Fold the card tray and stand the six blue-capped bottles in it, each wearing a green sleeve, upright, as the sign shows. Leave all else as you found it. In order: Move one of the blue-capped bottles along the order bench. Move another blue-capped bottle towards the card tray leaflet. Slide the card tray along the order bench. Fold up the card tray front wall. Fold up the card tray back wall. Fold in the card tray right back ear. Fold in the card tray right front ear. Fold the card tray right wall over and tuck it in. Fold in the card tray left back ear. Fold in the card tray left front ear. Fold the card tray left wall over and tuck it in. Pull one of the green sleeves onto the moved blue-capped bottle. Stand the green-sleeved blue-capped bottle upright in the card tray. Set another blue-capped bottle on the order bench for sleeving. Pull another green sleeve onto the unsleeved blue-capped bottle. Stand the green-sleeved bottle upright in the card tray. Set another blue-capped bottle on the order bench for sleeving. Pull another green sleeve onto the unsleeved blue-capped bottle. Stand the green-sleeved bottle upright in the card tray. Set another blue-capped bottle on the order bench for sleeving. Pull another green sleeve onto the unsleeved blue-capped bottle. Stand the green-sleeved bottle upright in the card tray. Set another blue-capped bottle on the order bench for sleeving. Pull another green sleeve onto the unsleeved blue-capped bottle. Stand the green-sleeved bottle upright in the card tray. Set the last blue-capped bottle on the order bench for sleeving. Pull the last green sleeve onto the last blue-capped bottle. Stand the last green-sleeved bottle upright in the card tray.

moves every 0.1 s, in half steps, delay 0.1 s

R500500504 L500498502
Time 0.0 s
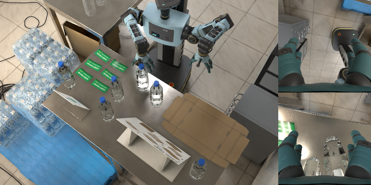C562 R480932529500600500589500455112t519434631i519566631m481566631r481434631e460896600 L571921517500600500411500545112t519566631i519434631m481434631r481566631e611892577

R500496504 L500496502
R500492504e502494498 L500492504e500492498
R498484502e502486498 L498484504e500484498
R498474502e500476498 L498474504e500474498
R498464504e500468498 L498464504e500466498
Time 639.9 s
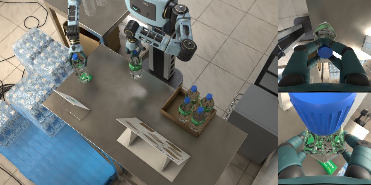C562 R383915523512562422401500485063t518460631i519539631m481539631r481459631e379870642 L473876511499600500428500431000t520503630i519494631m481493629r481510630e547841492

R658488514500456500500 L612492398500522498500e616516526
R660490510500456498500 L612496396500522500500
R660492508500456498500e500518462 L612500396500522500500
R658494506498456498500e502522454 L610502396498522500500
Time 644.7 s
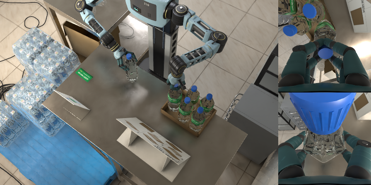C562 R460923524561561450436500423065t519459631i519540631m481540631r481458631e386884617 L526881459500600500407500462000t520504627i519494629m481493629r481510630e582846507

Rt500494500i500506500m500506500r500494500 L500500504
Rt500485500i500515500m500515500r500485500 L500516504i500540465
Rt500488500i500515500m500513500r500488500 L500534504t498474483
Rt500493500i500509500m500508500r500493500 L500548504i500541465
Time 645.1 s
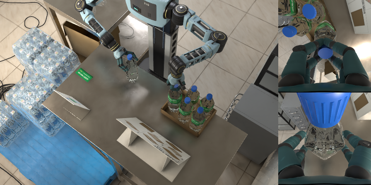C562 R460922524561561450436500423087t519448631i519550632m481550632r481448632e386884618 L526884459502600498407501462000t520503628i519494630m481493629r481510630e582847507

Rt500499500i500502499 L500552506t498474482
Ri500499500 L498544506
L498536504t498474482i500542464
L498528504
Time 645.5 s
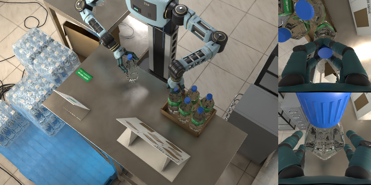C562 R460922524561562450436500423095t519444631i519555631m481555632r481445631e386884618 L526893459502600498407501462000t520503628i519493630m481493629r481509630e584848508

L498524504
L498518504
L498512504i500542463
L500506504
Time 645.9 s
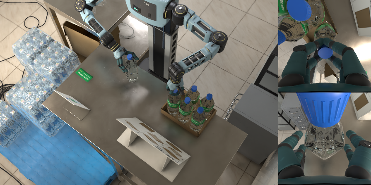C562 R460922524561562450436500423095t519444631i519555631m481555632r481445631e386884618 L525898459502600498407501462000t520503629i519493630m481493629r481509630e584849508

L500502504
hold
hold
hold
hold
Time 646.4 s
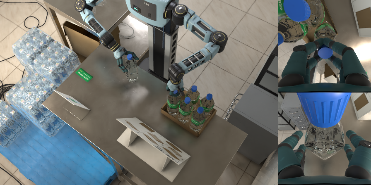C562 R460922525561562450436500423095t519444631i519555631m481555632r481445631e386884618 L526899459502600498407501462000t520503629i519493630m481493629r481509630e584849509

hold
R498498504
R496498506
hold
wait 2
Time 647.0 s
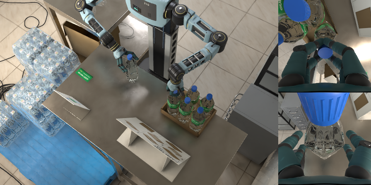C562 R459922525561562450436500423095t519444631i519555631m481555632r481445631e386884618 L526899459502600498407501462000t520503629i519493630m481493629r481509630e584849509

L498496504
L500504504i500542464m500536469r500461468
Lt499484489i500532477m500527480r500470479
Lt499504499i500507494m500504496r500493495
Lt499518502i500486500m500486501r500511500
Lt499520503i500482501m500483502r500514501
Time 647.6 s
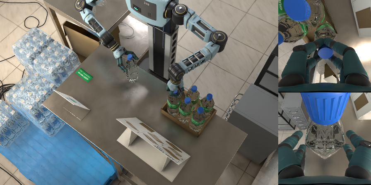C562 R459922525561561450436500423095t519444631i519555631m481555632r481445631e386884618 L526899459502600498407501462000t521505628i519493630m481492629r481511630e584849509

Lt499520503i500480502m500482503r500515502
Lt499508501i500485501m500485502r500508502
Lt499501500i500493500m500496501r500502501
Li500501500m500501500
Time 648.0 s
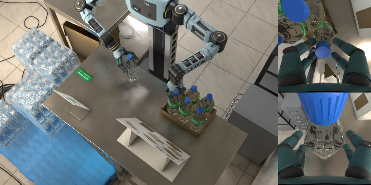C562 R459922525561562450436500423095t519444631i519555631m481555632r481445631e386884618 L525900459502600498407501462036t519525631i519473631m481474631r481524631e584849508

Li500504500m500504500
Lt500499500i500505500
Li500503500
L498498504
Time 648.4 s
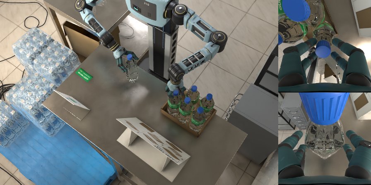C562 R459922525561562450436500423095t519444631i519555631m481555632r481445631e386884618 L526900459502600498407501462031t519523631i519476631m481477631r481524631e584849509

hold
hold
R480500522 L500476504t500505500i500495500m500495500r500505500
R458502540 L500454504
R438500556 L500436502
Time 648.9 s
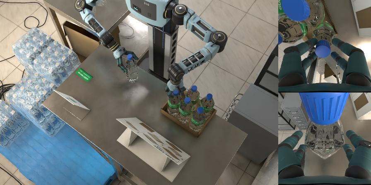C562 R458922526561562450436500423095t519444631i519555631m481555632r481445631e385883621 L525899459502600498407501462034t519526631i519475631m481475631r481525631e584849508

R428494564502500500500t500507501i500495500m500495500r500505500 L496426506
R416480570506498504500t500513501i500489500m500489500r500511500 L484418516
R406464574510496510500t500512500i500489500r500511500 L468414528500498500500t500495500i500505500m500505500r500495500
R398454578512494514500t500510500i500489500m500490500r500511500 L454426544502494502500t500492498i500513497m500513497r500487497
